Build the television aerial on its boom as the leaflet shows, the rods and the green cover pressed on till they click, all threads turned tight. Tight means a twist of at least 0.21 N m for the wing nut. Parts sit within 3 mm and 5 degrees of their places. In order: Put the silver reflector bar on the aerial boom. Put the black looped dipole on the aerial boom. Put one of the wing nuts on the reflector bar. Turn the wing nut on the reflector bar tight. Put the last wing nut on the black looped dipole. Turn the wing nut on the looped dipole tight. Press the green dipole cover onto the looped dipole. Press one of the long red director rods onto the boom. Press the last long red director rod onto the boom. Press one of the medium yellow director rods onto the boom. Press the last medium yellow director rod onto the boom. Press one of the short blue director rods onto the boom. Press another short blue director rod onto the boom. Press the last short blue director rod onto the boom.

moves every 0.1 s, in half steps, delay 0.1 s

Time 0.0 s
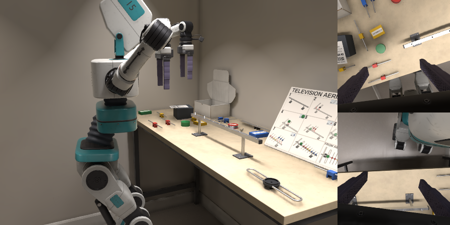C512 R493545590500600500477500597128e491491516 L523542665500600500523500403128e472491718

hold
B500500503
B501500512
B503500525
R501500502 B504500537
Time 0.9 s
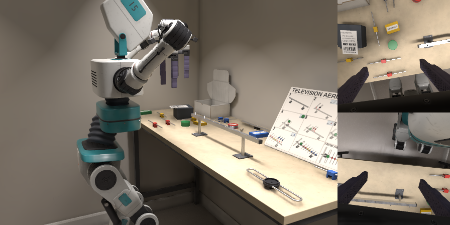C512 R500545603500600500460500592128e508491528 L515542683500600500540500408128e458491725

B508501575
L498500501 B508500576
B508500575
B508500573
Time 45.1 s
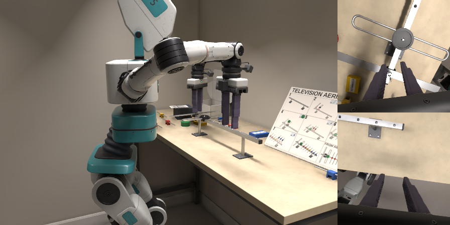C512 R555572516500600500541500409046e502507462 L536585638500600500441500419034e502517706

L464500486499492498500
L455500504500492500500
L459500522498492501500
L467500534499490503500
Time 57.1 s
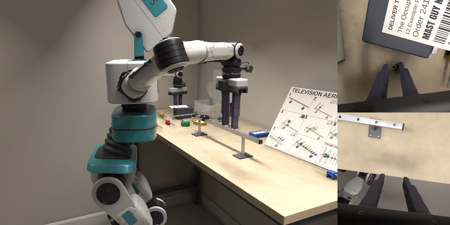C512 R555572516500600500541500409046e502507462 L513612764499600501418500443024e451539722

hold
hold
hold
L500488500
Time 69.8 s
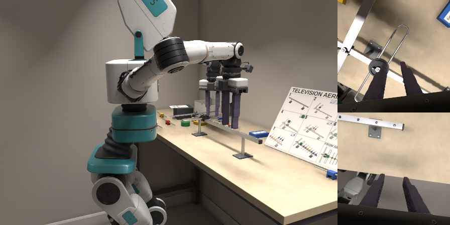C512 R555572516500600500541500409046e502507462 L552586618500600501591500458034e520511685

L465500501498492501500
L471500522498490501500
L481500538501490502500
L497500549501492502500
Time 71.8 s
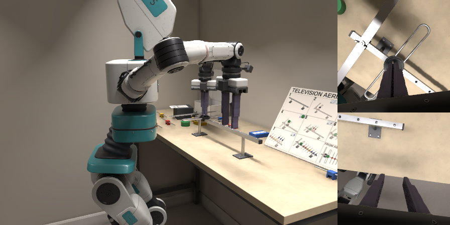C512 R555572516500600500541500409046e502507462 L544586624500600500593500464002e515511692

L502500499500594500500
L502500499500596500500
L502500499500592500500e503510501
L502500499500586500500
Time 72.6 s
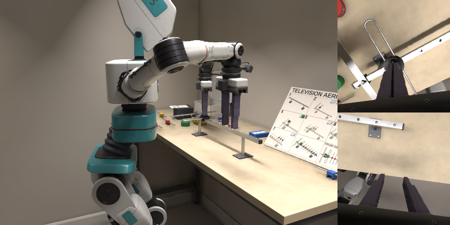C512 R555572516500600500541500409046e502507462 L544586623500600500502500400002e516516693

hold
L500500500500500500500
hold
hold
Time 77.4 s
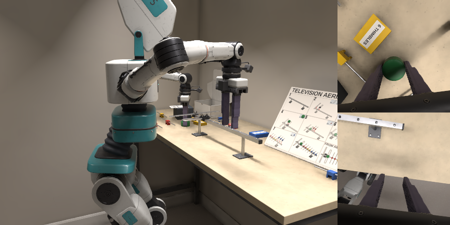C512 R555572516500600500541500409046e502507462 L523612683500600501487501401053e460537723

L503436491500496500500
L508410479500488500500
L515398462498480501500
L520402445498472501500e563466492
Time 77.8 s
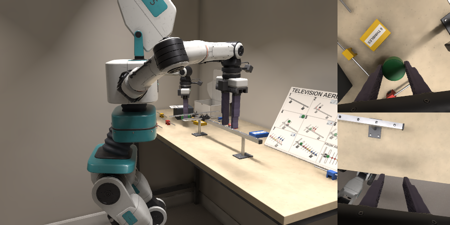C512 R555572516500600500541500409046e502507462 L523599681501600501491501400053e461535723

L525412429501464502500e584454487
L530424417500458500500e593444476
L533442407498452501500
L536462398498446501500
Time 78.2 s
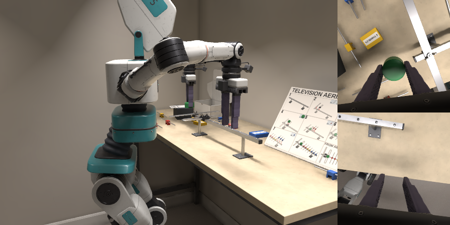C512 R555572516500600500541500409046e502507462 L529580666501600501517501402053e478526720

L540478390497444499500
L540488388497444499500
L540496388497442499500e586456428
L540504390497442499500
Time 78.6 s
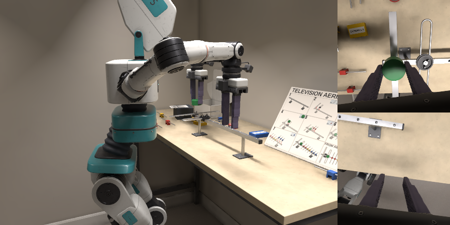C512 R555572516500600500541500409046e502507462 L537574643500600501555501417053e500515707

L534516409497452499500
L519534443497470499500
L511534475497486499500
L504518494
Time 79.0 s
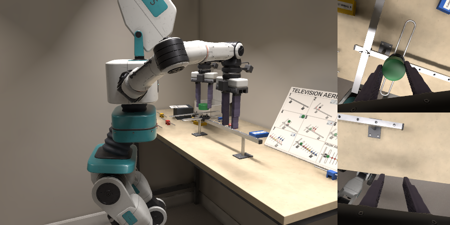C512 R555572515500600500541500409046e502507462 L543577624500600501580501440053e514510693

hold
hold
hold
L502504499
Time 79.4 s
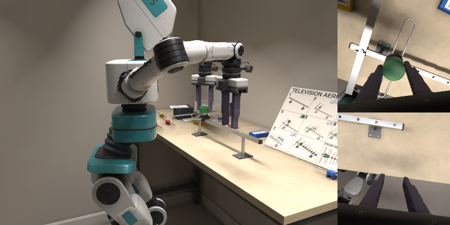C512 R555572516500600500541500409046e502507462 L544579623500600500581500442053e515511693

L502508499
L500510500502500499500
L500510500
L500512500
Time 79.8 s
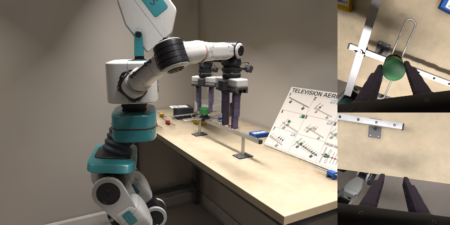C512 R555572516500600500541500409046e502507462 L544581623500600501581500442053e515512692

L500512500
L500512500
L500510500
L500510500
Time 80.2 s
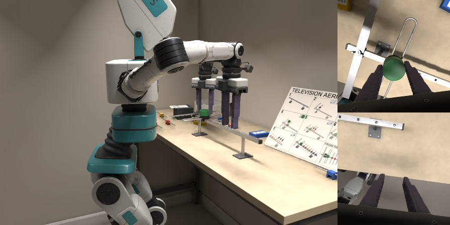C512 R555572516500600500541500409046e502507462 L544584623500600501581500442053e516513692

L500512500
L500512500
L500516500
L500522500
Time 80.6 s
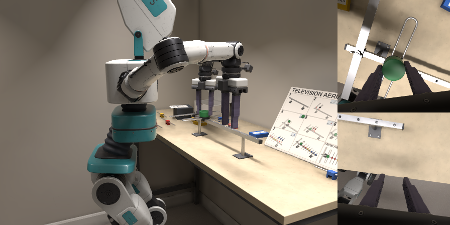C512 R555572516500600500541500409046e502507462 L544585623500600501581501442053e516513692

L500526500
L500530500
L500534500
L498538501
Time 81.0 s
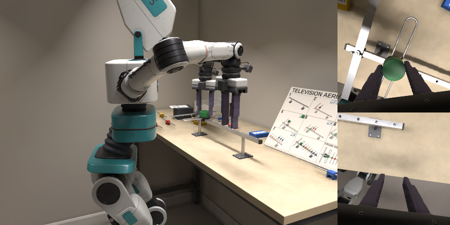C512 R555572515500600500541500409046e502507462 L544585623500600502581501442053e517514692

L500500500
hold
hold
hold
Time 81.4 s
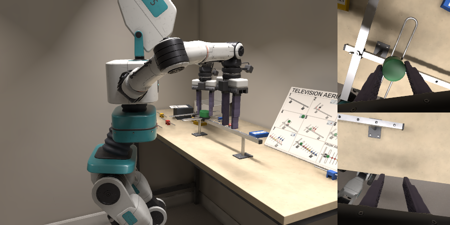C512 R555572516500600500541500409046e502507462 L544585623500600501581500442054e516514692

hold
hold
R500502500 L498500501
L498504501
L500506500
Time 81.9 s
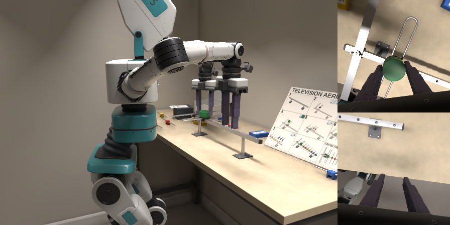C512 R555572516500600500541500409046e502507462 L544585623501600501581500442054e516514692

L500508500
L500508500
hold
hold
L500508500
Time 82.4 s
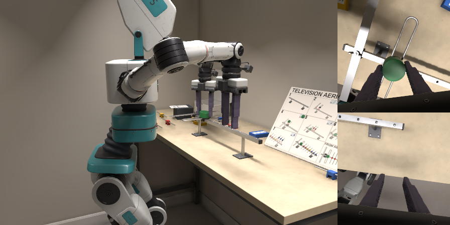C512 R555572516500600500541500409046e502507462 L544586623501600501581500442054e516514693

hold
L499508498
L497506499
L498506501
L499508503
L501506502
hold
L501508502
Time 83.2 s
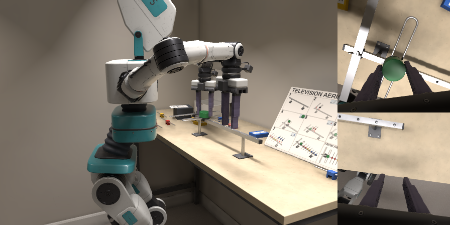C512 R555572516500600500541500409046e502507462 L544586623501600500581499442054e516515693

L503508501
L504508499
hold
L501508497
L501506497
L501506496
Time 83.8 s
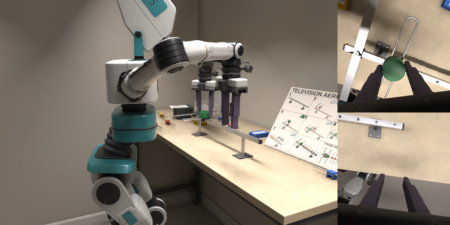C512 R555572516500600500541500409046e502507462 L544586623501600501581500442054e516515692

L499506496
hold
L496506495
L495506497
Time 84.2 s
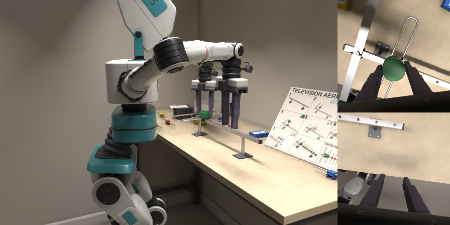C512 R555572516500600500541500409046e502507462 L544586623501600501581500442054e517514692

hold
L494508500
hold
L494506502
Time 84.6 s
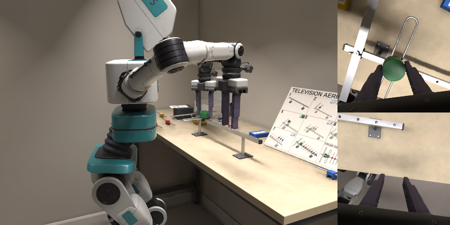C512 R555572516500600500541500409046e502507462 L544586623502600501581499442054e516514693

L495506504
L496508506
L497508505
L499508504
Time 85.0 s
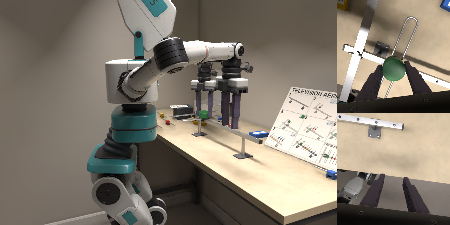C512 R555572515500600500541500409046e502507462 L544586623502600500581499442054e516515693

L500508506
L502508508
L504508505
hold
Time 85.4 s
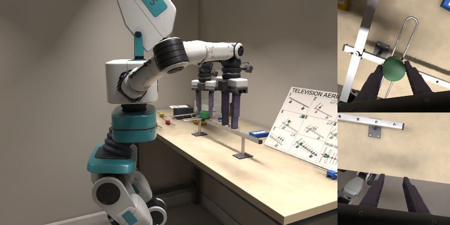C512 R555572515500600500541500409046e502507462 L544586623501600500581499441054e516515693

L505508503
L507508502
L506508500
L508508498
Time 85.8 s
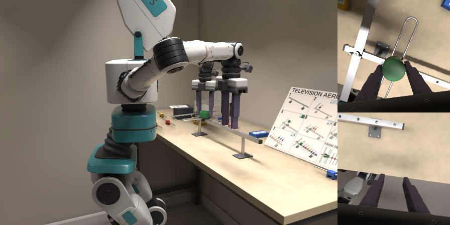C512 R555572516500600500541500409046e502507462 L544586623500600500581500441054e516515693

L507508496
L506508494
L504506494
L504506492
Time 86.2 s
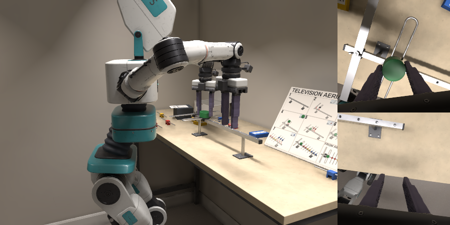C512 R555572516500600500541500409046e502507462 L544586623500600502581501442054e517515692

L503506491497500499500
L502506493
L501506496
L499506498498498501500
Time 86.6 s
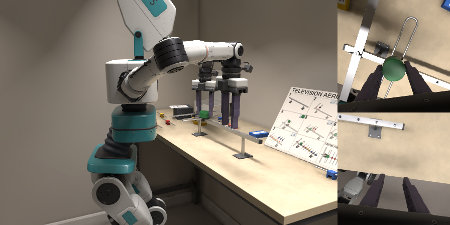C512 R555572516500600500541500409046e502507462 L544586623501600502581500442054e517515692

L498506501
L497506503
hold
L497506505
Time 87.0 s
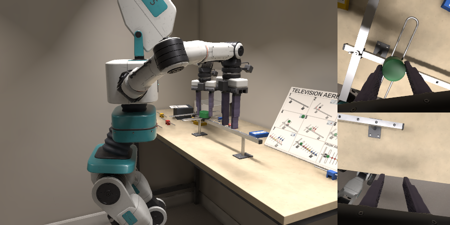C512 R555572515500600500541500409046e502507462 L544586623501600500582499442054e516515693

hold
L497508503
L494508502
L495508504
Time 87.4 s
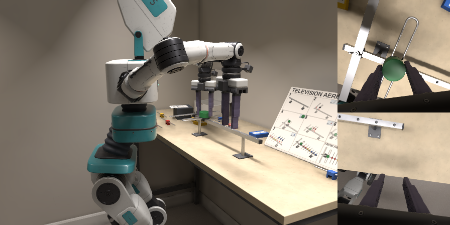C512 R555572515500600500541500409046e502507462 L544586623502600500582499442054e516515693

L493508504
L491508505
L489508506
L488508508
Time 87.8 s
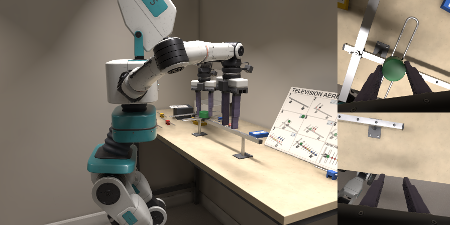C512 R555572515500600500541500409046e502507462 L544586623502600500582498443054e516515694

L487508511
L487510511
L488510508503500503500
L494512506501500502500
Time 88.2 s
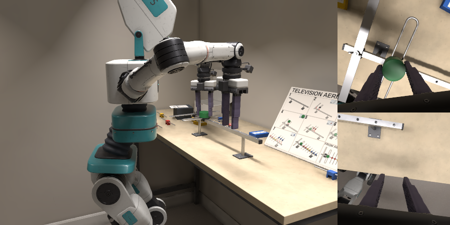C512 R555572515500600500541500409046e502507462 L544586623503600499582497443054e515515695

L495512504501500502500
L497514503500500500500
L499514503500500500500
L499512503
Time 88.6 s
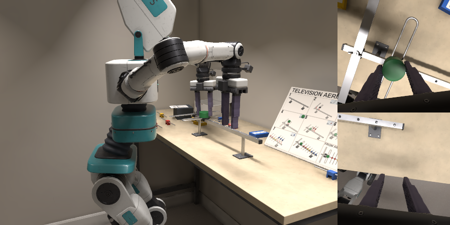C512 R555572516500600500541500409046e502507462 L544586623505600498582494443054e514516695

L497510503
L497508503
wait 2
L500508500
L501504496
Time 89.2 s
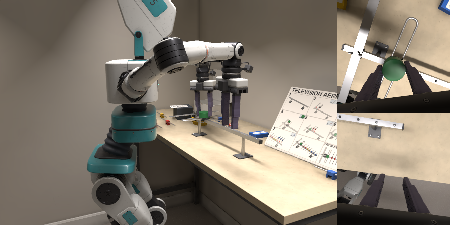C512 R555572516500600500541500409046e502507462 L544586623505600497582494443054e514516696

L499502498
L498500501
L496502499
L496504499
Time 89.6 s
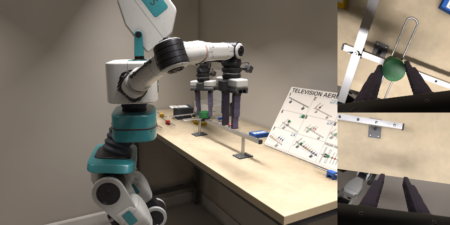C512 R555572516500600500541500409046e502507462 L544586623505600498582495443054e515516695

L498506501
L496506501
L494506502
L493508504
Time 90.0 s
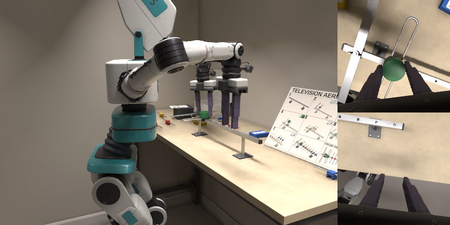C512 R555572516500600500541500409046e502507462 L544586623505600498582495443054e514516695

hold
L494508508
L492508509
L493508511
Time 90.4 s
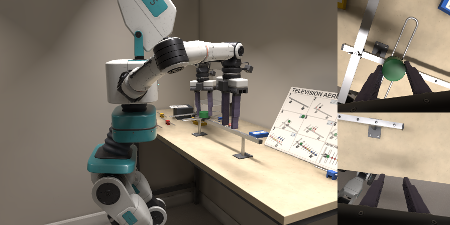C512 R555572515500600500541500409046e502507462 L544586623505600497582494443054e514516696

L494508513
L494508514
L496508514
L497510509
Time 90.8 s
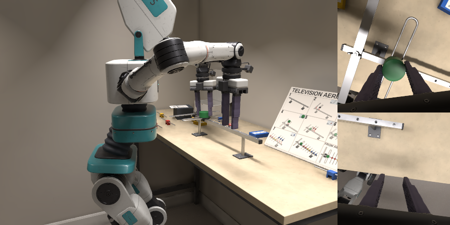C512 R555572515500600500541500409046e502507462 L544586624506600496581493442054e513516697

L498510507
L499508504
L500508500503502501500
L502508499
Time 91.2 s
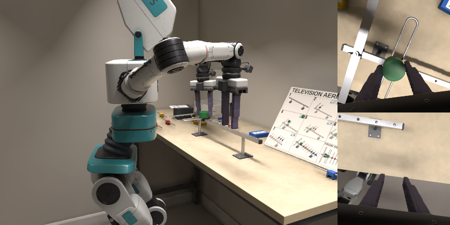C512 R555572515500600500541500409046e502507462 L544586624505600497582494443054e514516696

L501508497
hold
hold
L500506500
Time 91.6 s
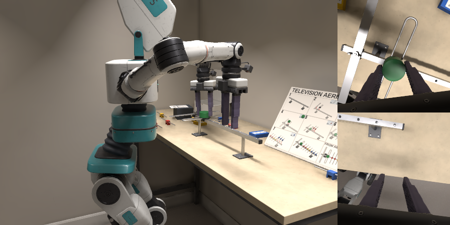C512 R555572516500600500541500409046e502507462 L544586623505600498581495442054e515516695

L503506501
L504506501
L505506503
L507506502
L509506501
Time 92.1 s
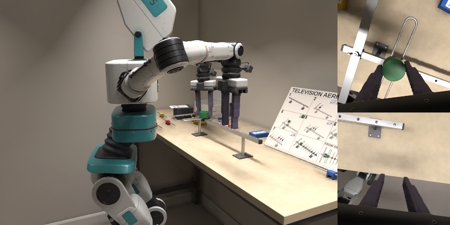C512 R555572516500600500541500409046e502507462 L544586623504600497581495441054e515516695

L511506501
L513506500
L515506499
hold
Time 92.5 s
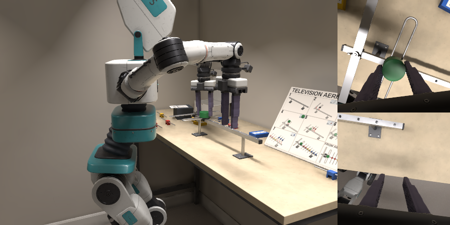C512 R555572516500600500541500409046e502507462 L544586623503600498581496442054e515516695

L508506499499500498500
L506508500500498500500
L503508501
L503510501501500502500
L500512500
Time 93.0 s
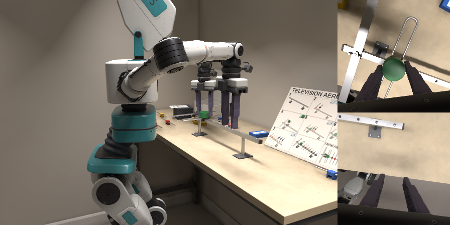C512 R555572516500600500541500409046e502507462 L544586623503600498581496442054e515516695

L500514500
L500516500
L501516502
L501518502
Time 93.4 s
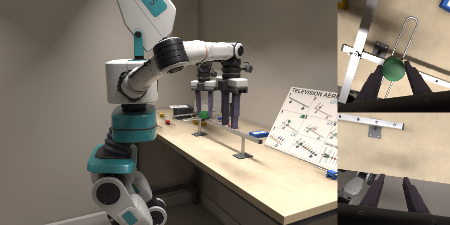C512 R555572516500600500541500409046e502507462 L544586623503600498581496442053e515516695

L501522502
L499524503
L499526503500500500500
L499528503
L499530503501500502500
L499532503501500504500
L497534503
L503502501500500500500
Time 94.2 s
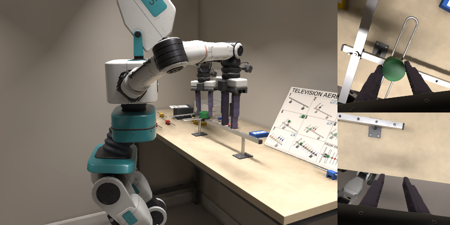C512 R554572515500600500541500409046e502507462 L544586623503600498581496442053e515517695

hold
hold
hold
hold
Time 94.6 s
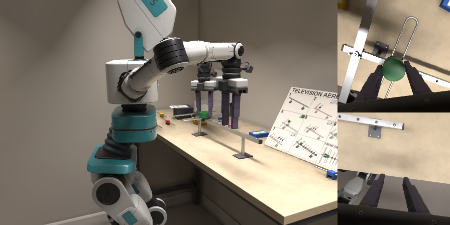C512 R555572516500600500541500409046e502507462 L544586623503600498581497442053e515517695

L503502501499500498517
hold
hold
hold
hold
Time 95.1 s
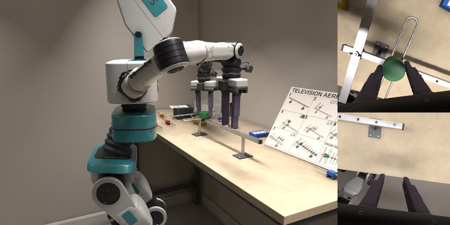C512 R555572516500600500541500409046e502507462 L544586623503600498581496442059e515517695

hold
L500492500
L500472500
L499450511
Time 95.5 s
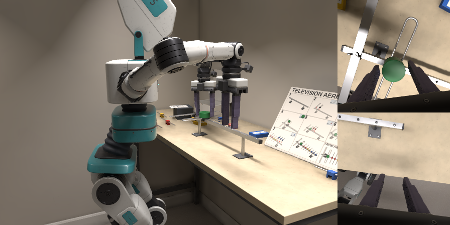C512 R555572516500600500541500409046e502507462 L544586624503600498581496441070e515517695

L493432536
L489428556
L487448559
L491474545
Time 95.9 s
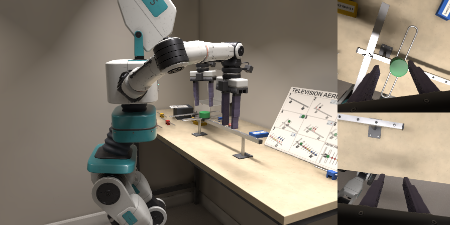C512 R555572516500600500541500409046e502507462 L543573630504600497581495442070e509513700

L495492523501500502500
hold
hold
hold
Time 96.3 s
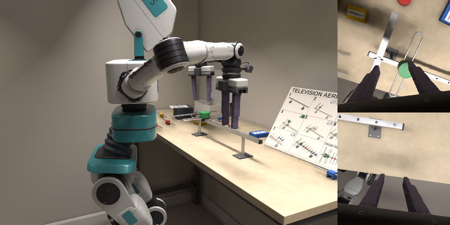C512 R555572516500600500541500409046e502507462 L542569637503600497581496442070e504513704

hold
B498500501
B489500507
B473500517
